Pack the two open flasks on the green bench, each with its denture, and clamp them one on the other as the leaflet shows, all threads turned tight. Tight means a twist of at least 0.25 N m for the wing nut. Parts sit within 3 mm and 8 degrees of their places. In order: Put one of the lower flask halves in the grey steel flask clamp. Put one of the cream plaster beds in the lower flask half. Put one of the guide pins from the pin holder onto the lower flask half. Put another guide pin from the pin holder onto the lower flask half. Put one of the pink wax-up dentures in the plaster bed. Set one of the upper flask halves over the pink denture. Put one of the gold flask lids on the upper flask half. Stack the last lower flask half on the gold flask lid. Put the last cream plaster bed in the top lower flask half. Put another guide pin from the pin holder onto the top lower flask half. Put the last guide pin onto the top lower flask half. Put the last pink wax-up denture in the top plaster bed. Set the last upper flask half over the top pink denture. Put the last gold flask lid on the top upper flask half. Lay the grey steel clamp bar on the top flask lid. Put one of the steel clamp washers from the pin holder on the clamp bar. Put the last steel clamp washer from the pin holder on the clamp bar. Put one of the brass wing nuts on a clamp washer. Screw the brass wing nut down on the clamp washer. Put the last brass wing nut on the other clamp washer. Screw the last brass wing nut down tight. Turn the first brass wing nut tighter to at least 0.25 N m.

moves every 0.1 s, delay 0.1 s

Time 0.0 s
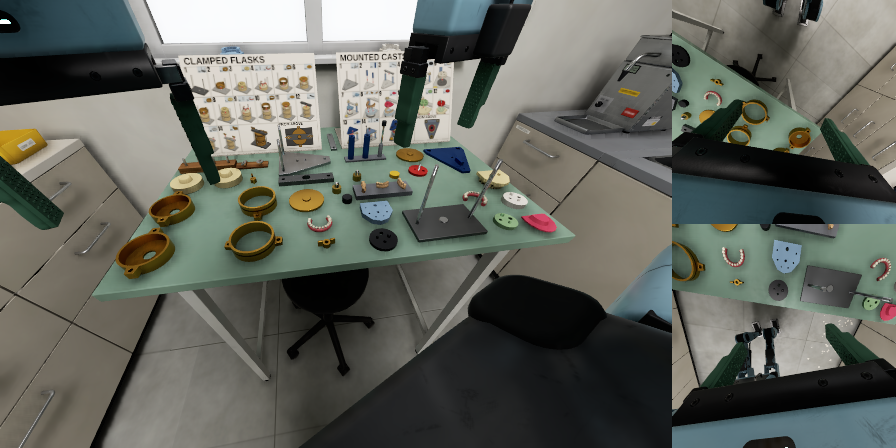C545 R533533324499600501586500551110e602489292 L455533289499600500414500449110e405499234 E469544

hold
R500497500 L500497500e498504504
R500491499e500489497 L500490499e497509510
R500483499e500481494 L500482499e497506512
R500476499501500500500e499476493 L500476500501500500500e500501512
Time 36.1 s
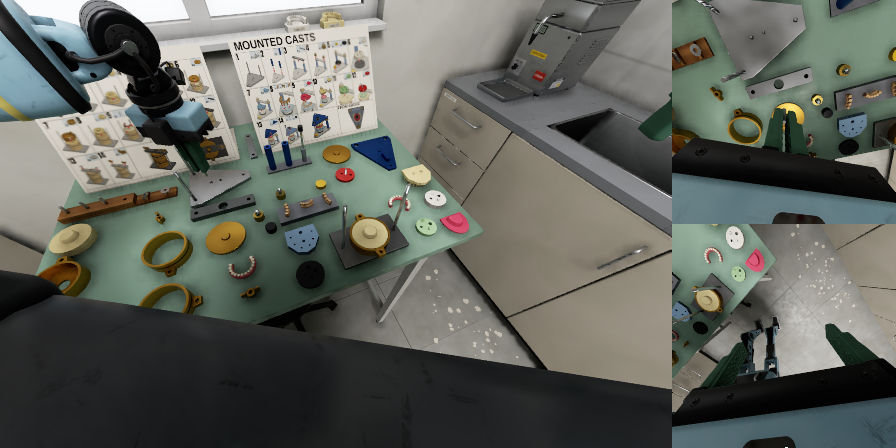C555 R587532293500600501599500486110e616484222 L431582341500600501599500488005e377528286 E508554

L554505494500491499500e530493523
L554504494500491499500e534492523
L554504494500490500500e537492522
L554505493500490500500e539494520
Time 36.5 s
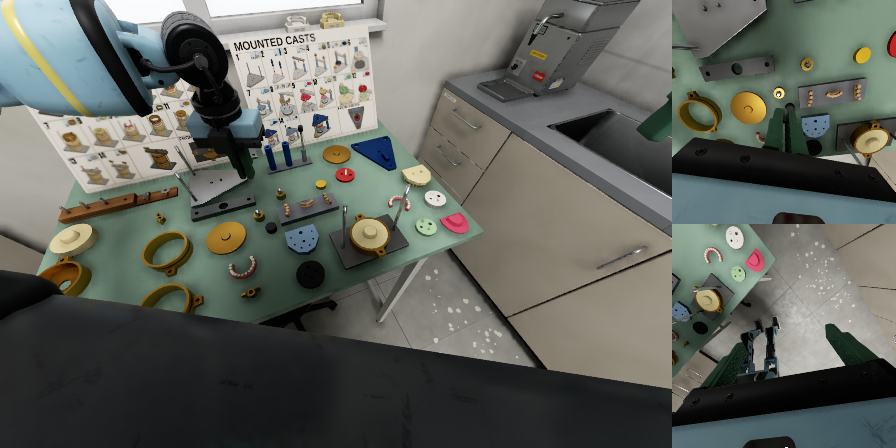C555 R587532293500600501599500486110e616484222 L458584338500600501600500505005e395524299 E508554

L554504494500490500500e540495518
L554504494500490499500e544497517
L554505493500491499500
L554504494501491500500
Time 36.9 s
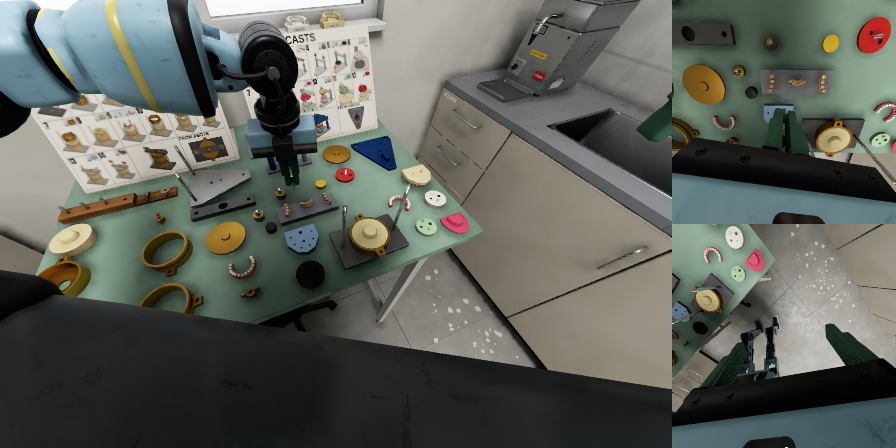C555 R587532293500600501599500486110e616484222 L481586336499600501598500520005e414523306 E508554

L554504494500490500500
L552506494500491499500
L546515494500492499500
L537523495500494500500
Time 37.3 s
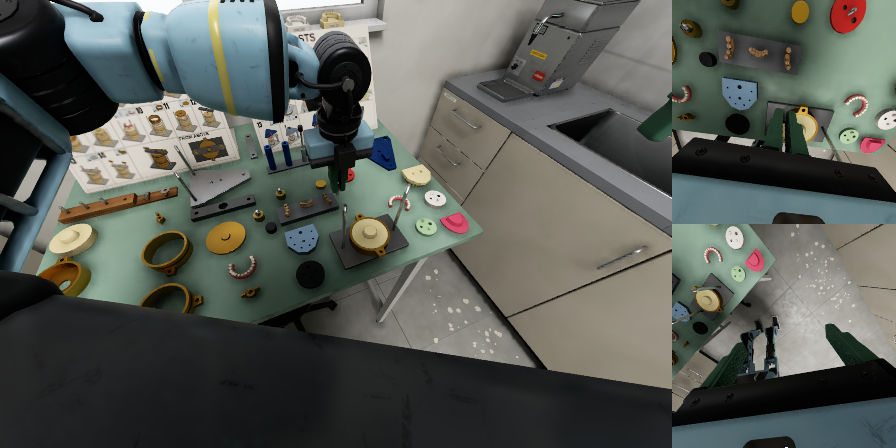C555 R587532293500600501599500486110e616484222 L504589333499600501594500533005e434525310 E508554

L522527497500497500500
L509525499
L501517500
L500508500
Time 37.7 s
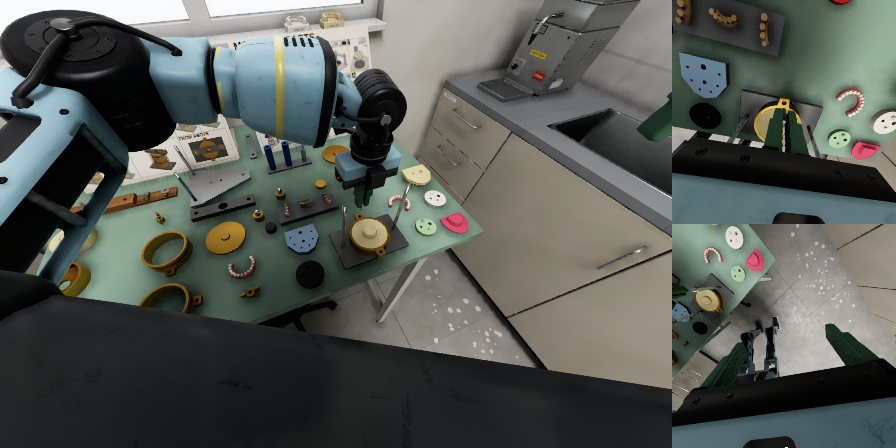C555 R587532293500600501599500486110e616484222 L513599332499600501593500537005e441530310 E508554

L500503500
L500502500
hold
hold
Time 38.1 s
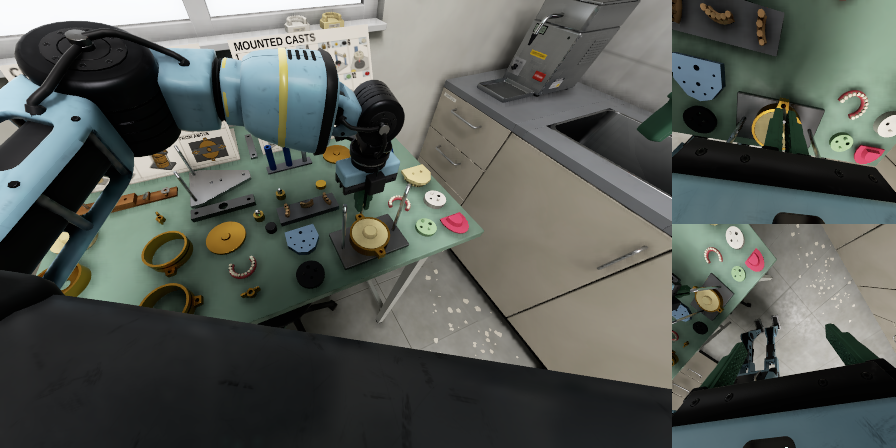C555 R587532293500600501599500486110e616484222 L513601332499600501593500537005e441531311 E508554

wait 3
L499501500
L499504500500499500500
L499508500
L500510500
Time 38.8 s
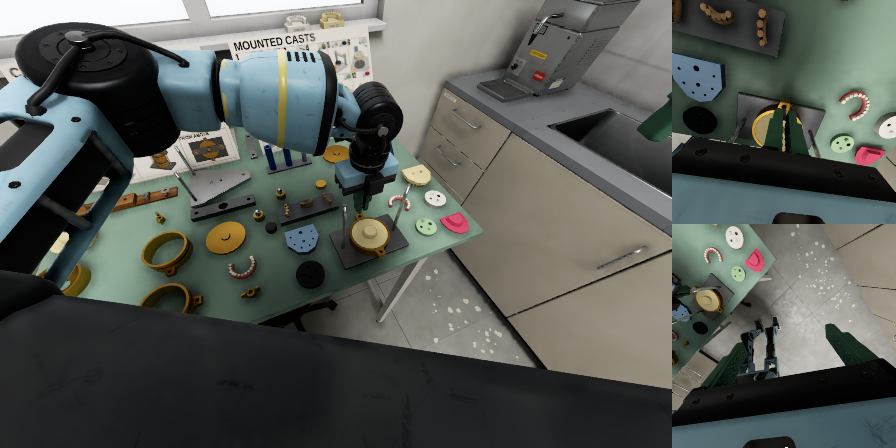C555 R587532293500600501599500486110e616484222 L512602332499600501592500538005e441532311 E508554

L501511500
L501511500
L500507500
hold
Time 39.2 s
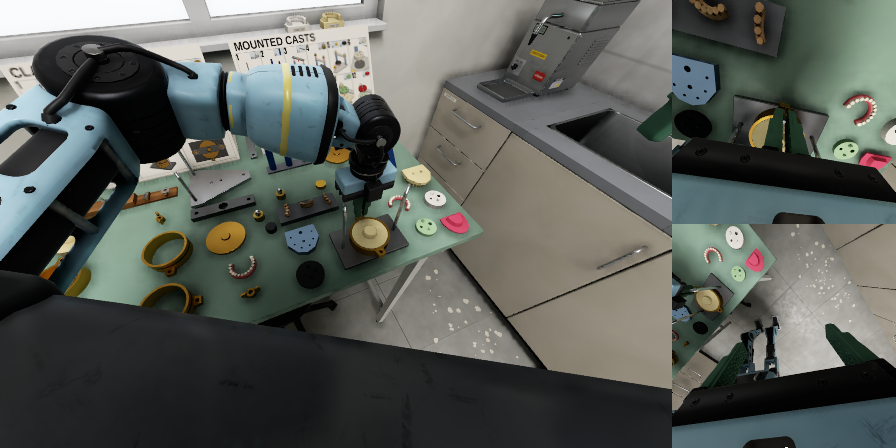C555 R587532293500600501599500486110e616484222 L512607332499600501592500538005e441534311 E508554

L499501500
hold
L500501500500500500512
hold
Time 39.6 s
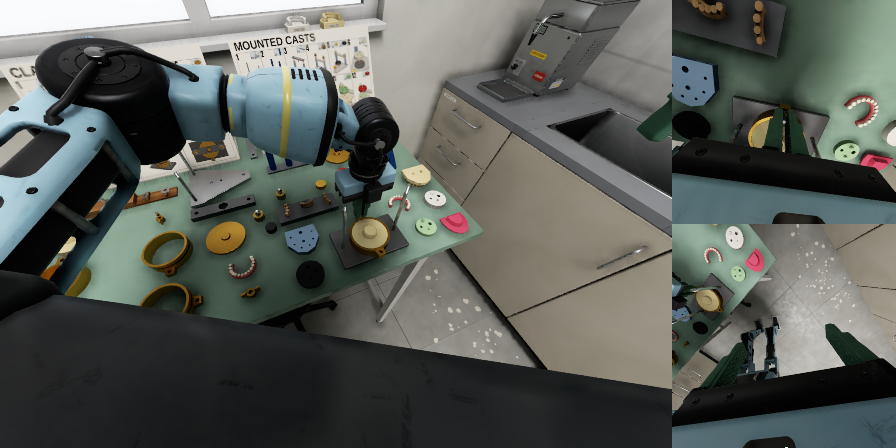C555 R587532293500600501599500486110e616484222 L512607332499600501592500538006e441534311 E508554

hold
hold
L500497500e501494499
L499485500
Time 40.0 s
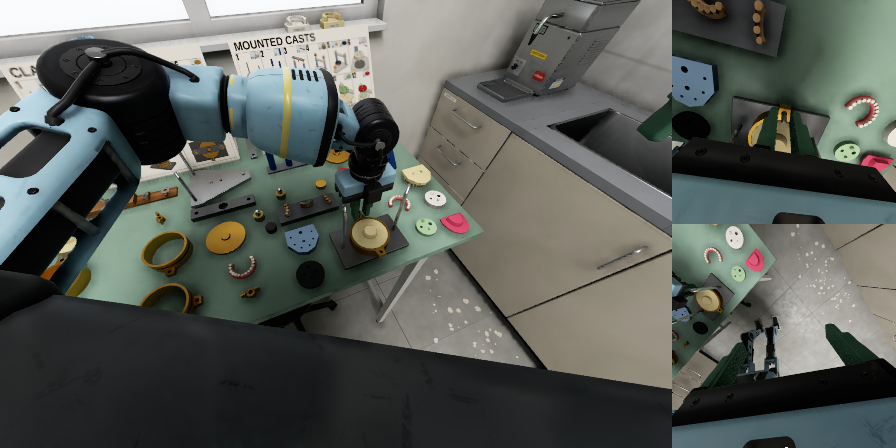C555 R587532293500600501599500486110e616484222 L512607332499600501592500538017e441534311 E508554

L497472501500500500504
L486466502
L474468502
L461479503
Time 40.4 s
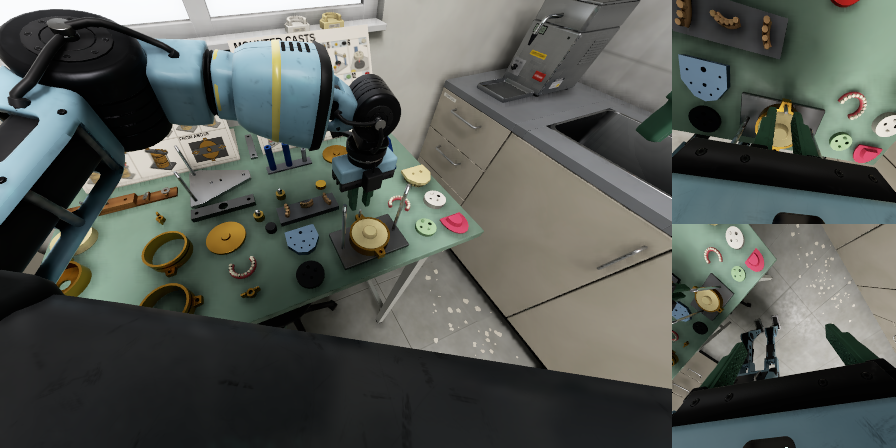C555 R587532293500600501599500486110e616484222 L510597333500600501592500538021e438528310 E508554

L452490504
L448496505
L448497505
L448496504
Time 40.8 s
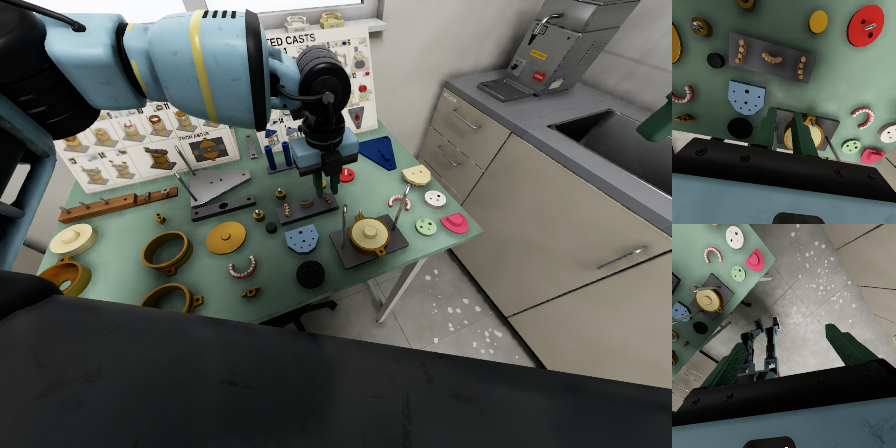C555 R587532293500600501599500486110e617485222 L488591334500600501592500538021e414524307 E508554

L447496504e456497484
L447497504
L448496505
L447497505500501501500
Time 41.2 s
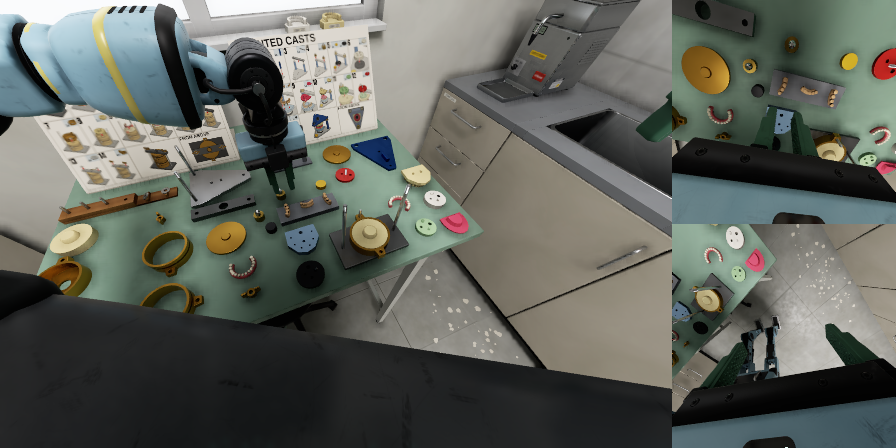C555 R587532293500600501599500486110e617485222 L465589336500600501592500538021e395525299 E508554

L447496504
L448496504
L448496505e469505476
L448497505e472505476
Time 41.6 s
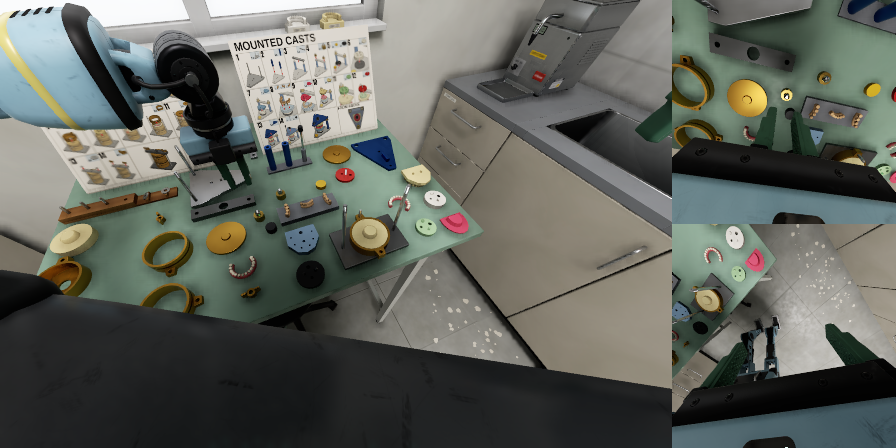C555 R587532293500600501599500486110e616485222 L444588337500600501593500537021e383527291 E508554

Re500500500 L447497504e474505475
L447497504e477505475
L448496505
L448496504
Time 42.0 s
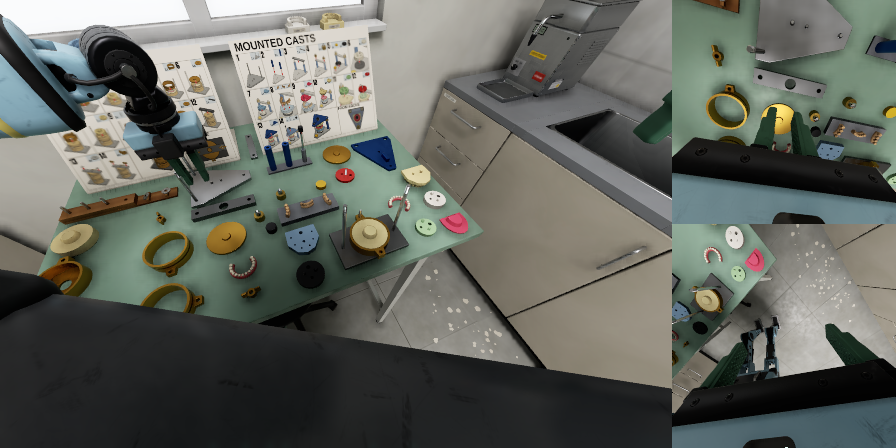C555 R587532293500600501599500486110e616485222 L418586339500600501593500537021e369530278 E508554

L448497504
L448499504
L448502504
L448504504
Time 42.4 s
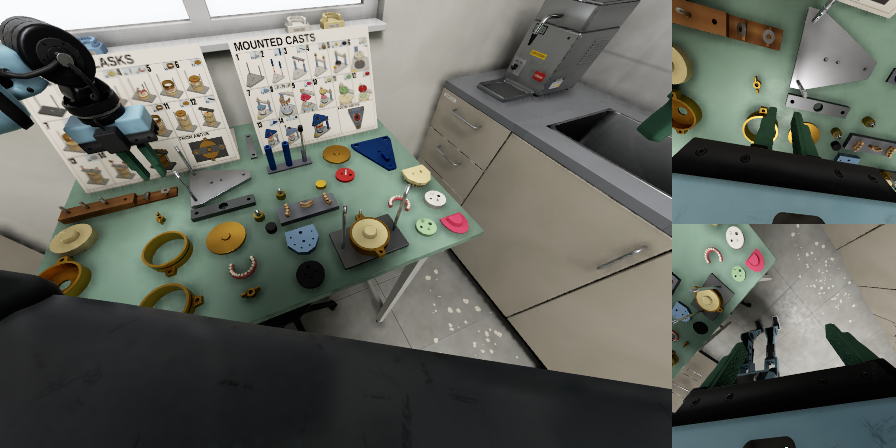C555 R587532293500600501599500486110e616484222 L395585341500600501593500537021e363534270 E508554

L449505504
L448506505e495503492
L448506505e496502495
L448506504e498502498
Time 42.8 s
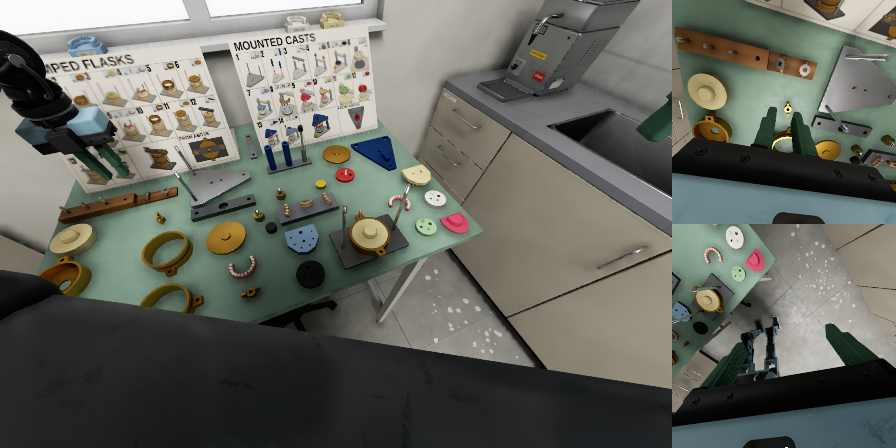C555 R587532293500600501599500486110e616485222 L373588343500600501593499537021e361536267 E508554

L450508504e501502502
L457515504
L465525503
L479528502
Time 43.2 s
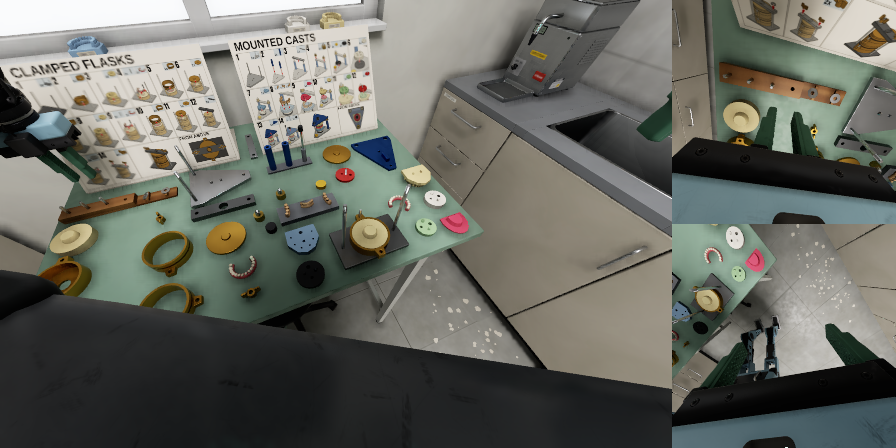C555 R587532293500600501599500486110e616484222 L354591345501600501593499537021e362537268 E508554

L492524502
L499515501
L500507500
L501503500
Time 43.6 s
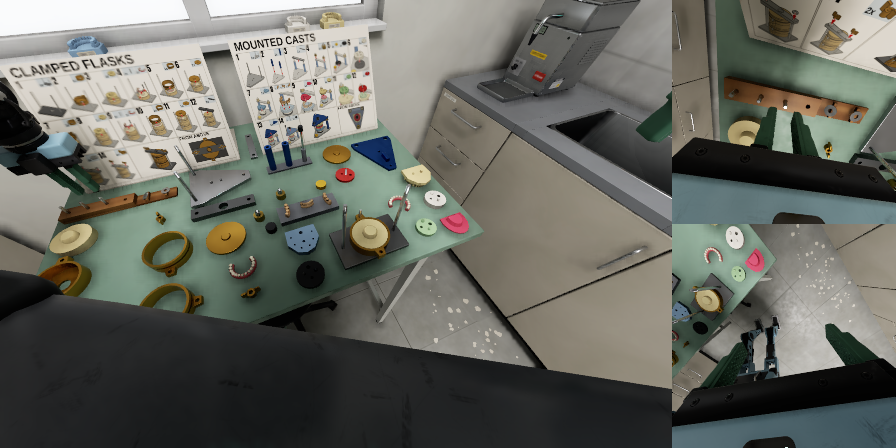C555 R587532293500600501599500486110e616484222 L348602345500600501593500537021e362540269 E508554

hold
hold
hold
hold
L500510500
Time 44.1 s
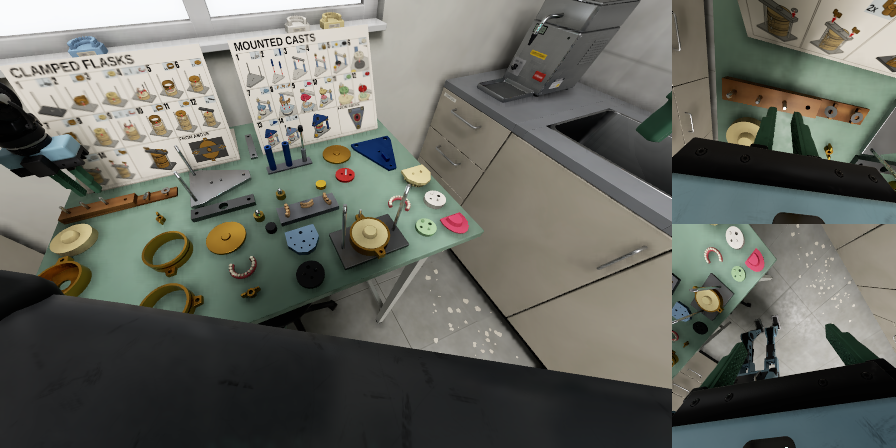C555 R587532293500600501599500486110e616484222 L349602345500600501593500537021e362540269 E508554

L500520501499500499500
L500522501
L500518501
L500510500
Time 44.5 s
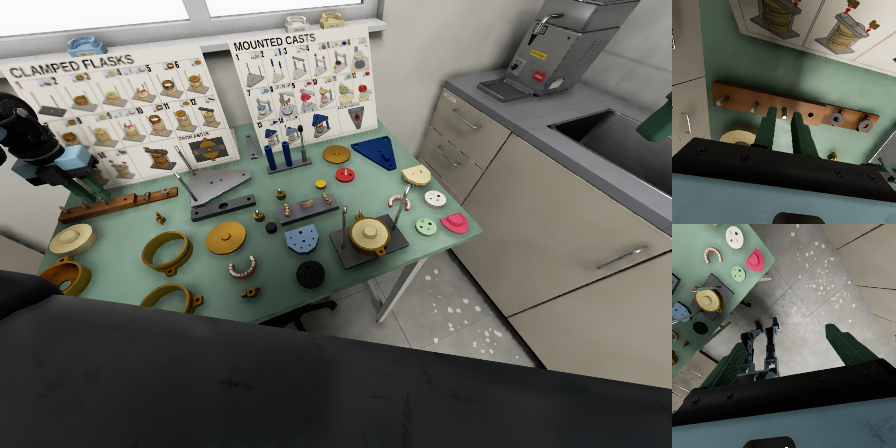C555 R587532293500600501599500486110e616484222 L348610345501600500593499537021e363542271 E508554

hold
L500500500
L500500500500500500478
hold
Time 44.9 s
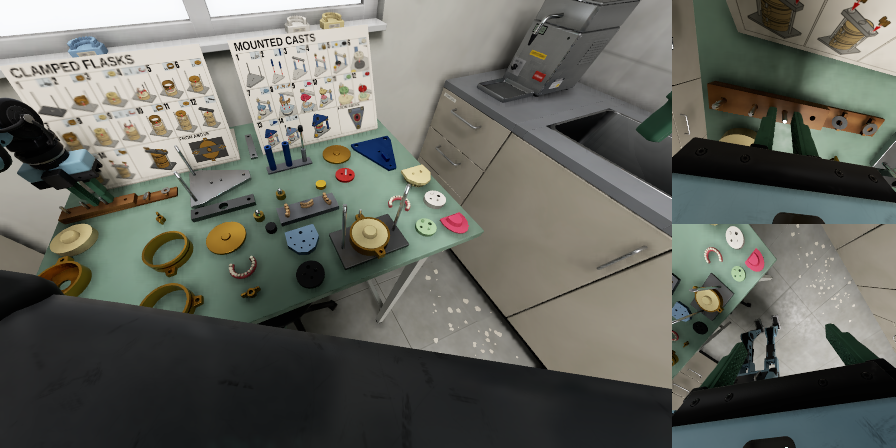C555 R587532293500600501599500486110e616484222 L348611345501600500593499537013e363542271 E508554

L500500500
hold
hold
hold
L501484500
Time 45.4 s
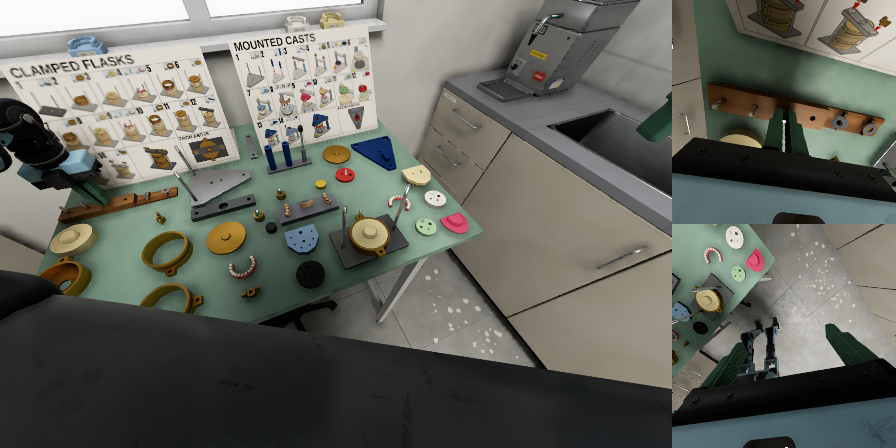C555 R587532293500600501599500486110e616484222 L348611345501600500593499537005e363542271 E508554

L503468500
L514463497
L527467494
L539476491500500501500e493493488
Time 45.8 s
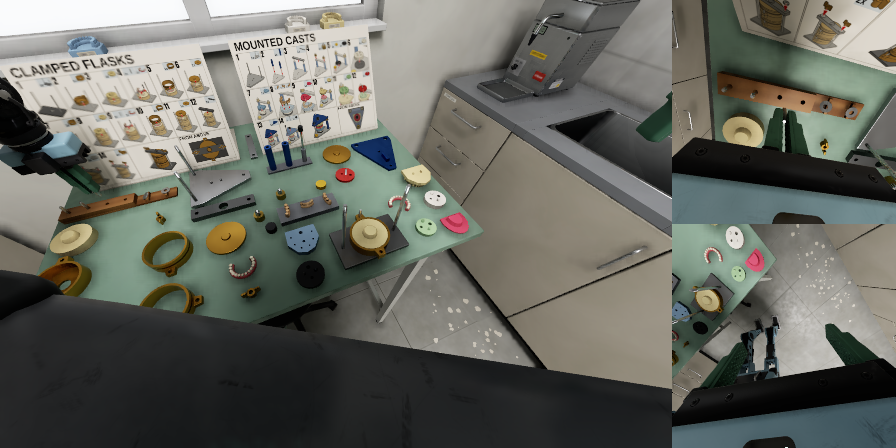C555 R587532293500600501599500486110e616484222 L355597344501600501593499537005e361539268 E508554

L548485489e494494489
L552489489
L553490489
L553490489
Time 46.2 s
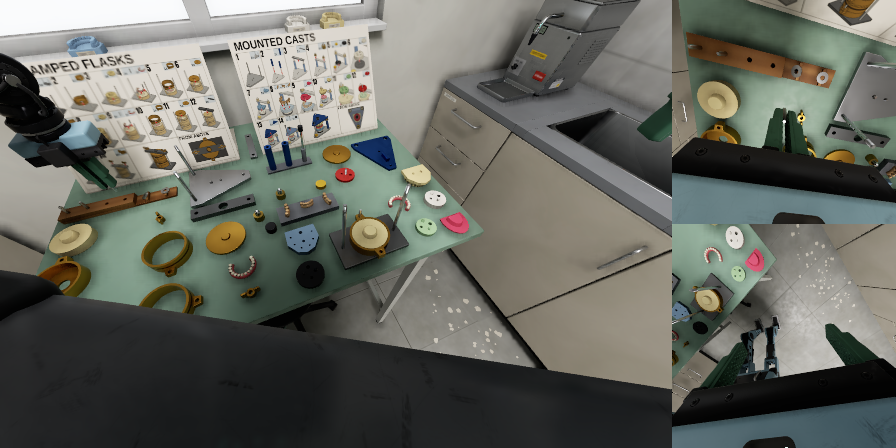C555 R587532293500600501599500486110e616484222 L377591339499600501593500537005e360537264 E508554

L553490488
L554490489
L554490489e508490512
L553490489e510487513
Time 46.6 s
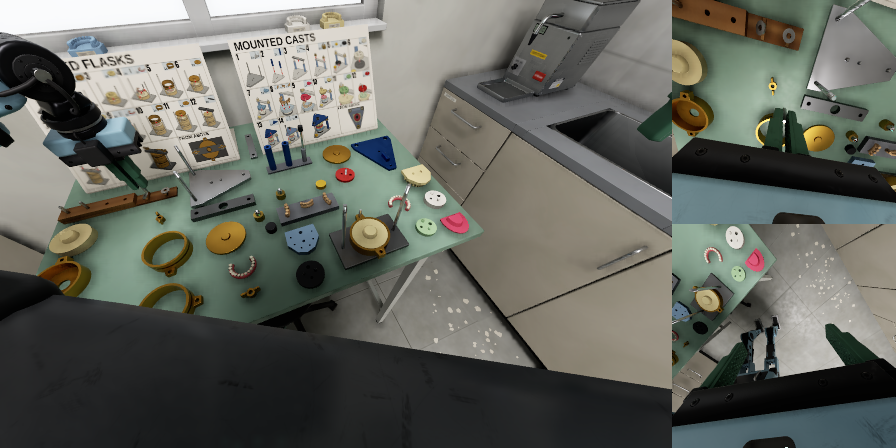C555 R587532293500600501599500486110e616484222 L400587334499600500593501537005e362535268 E508554

L553490489e511488516
L553491488e514488519
L553489489
L553489489
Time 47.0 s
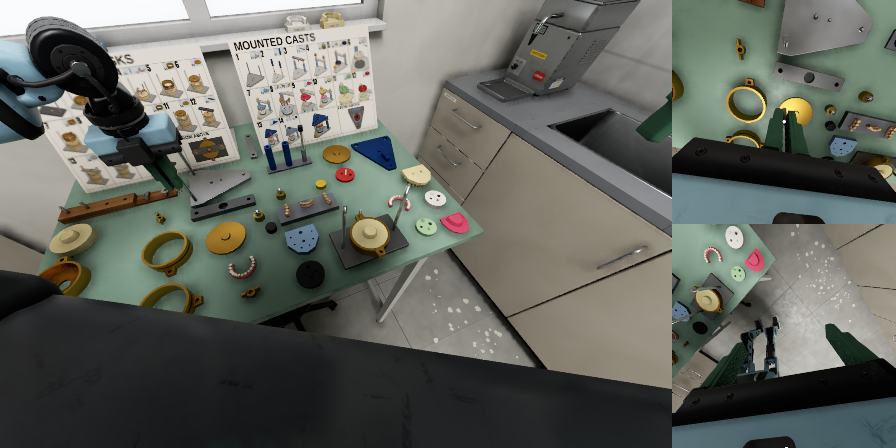C555 R587532293500600501599500486110e616484222 L423582329499600501593501537005e368529276 E508554

L553490488
L553490488e525483523
L553490489e530481524
L553490489e532484524
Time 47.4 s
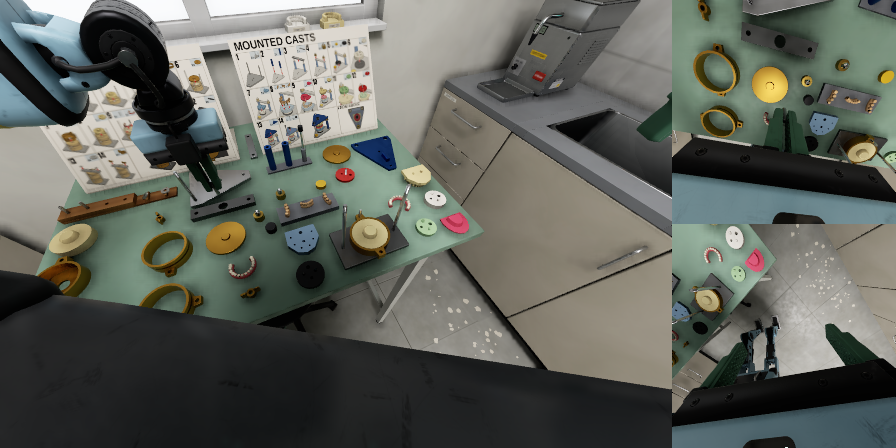C555 R587532293500600501599500486110e616484222 L446577324499600500593501537005e380521287 E508554

L553489489e536483523
L553490488
L553489489
L552490489
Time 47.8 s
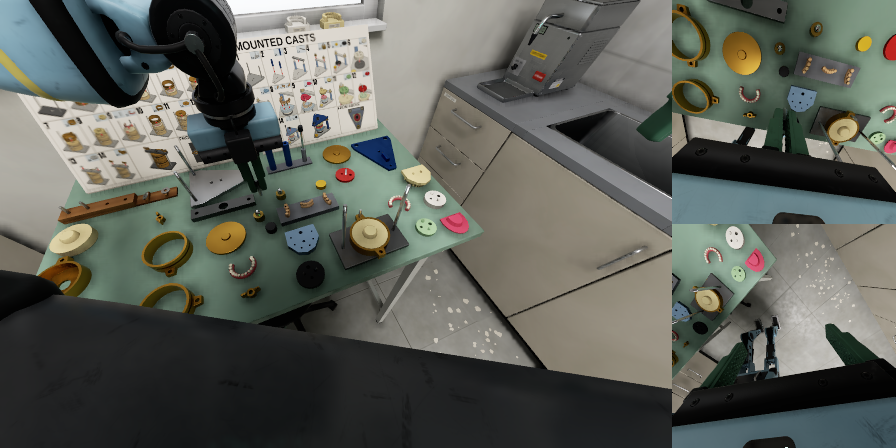C555 R587532293500600501599500486110e616484222 L469573319499600500593501537005e397515297 E508554

L553490488
L553490488e547485511
L552490489
L552493489
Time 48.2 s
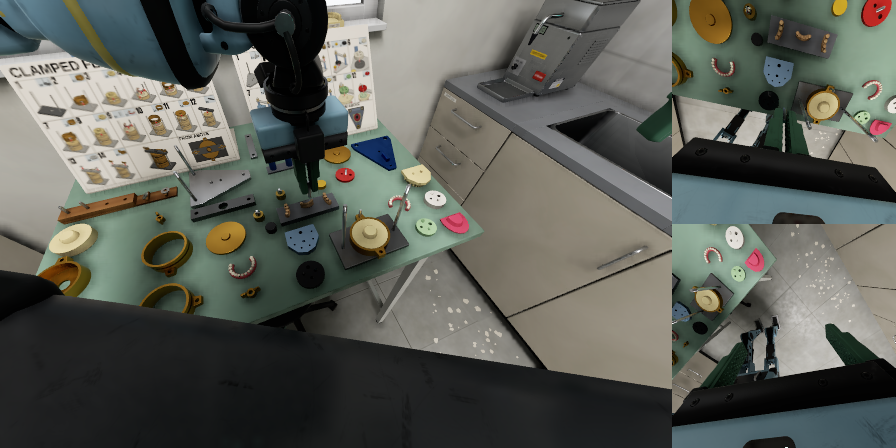C555 R587532293500600501599500486110e616484222 L493568314499600500593501537005e418509302 E508554

L552500488
L548509489
L543517490
L533530492
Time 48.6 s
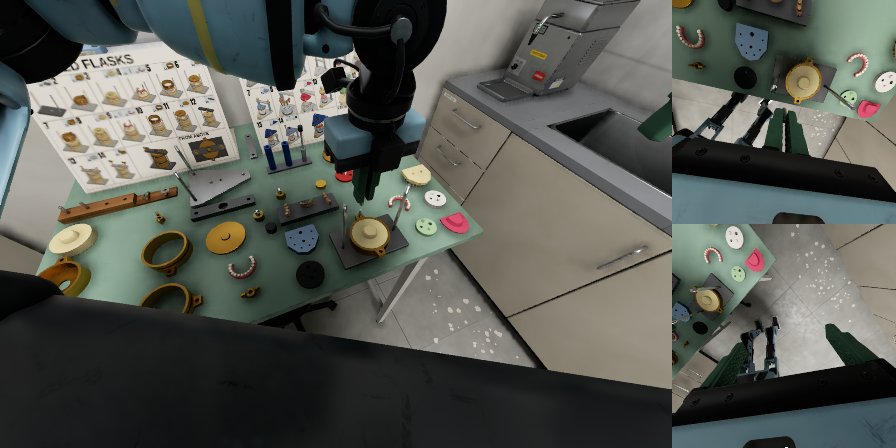C555 R587532293500600501599500486110e616484222 L514571310499600500593501537005e438509304 E508554

L523542495
L516549497
L511550497
L506542498
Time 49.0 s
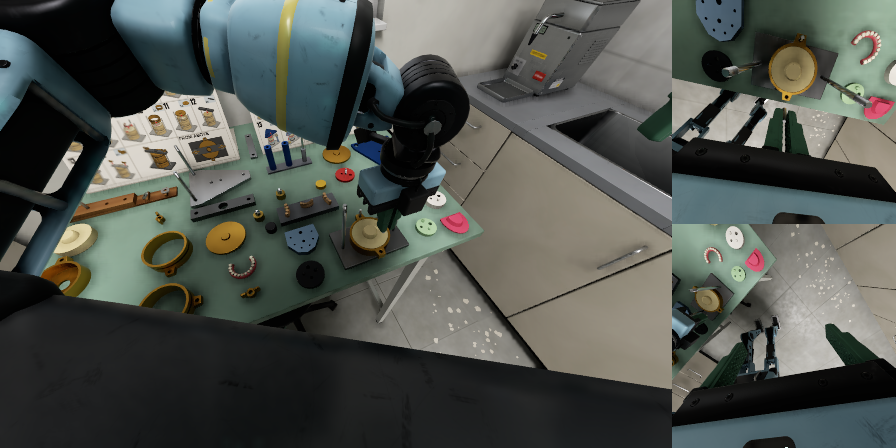C555 R587532293500600501599500486110e616484222 L522592308499600501593501537005e448519307 E508554

L502530499
L500517500e503505501
L500508500
L500503500
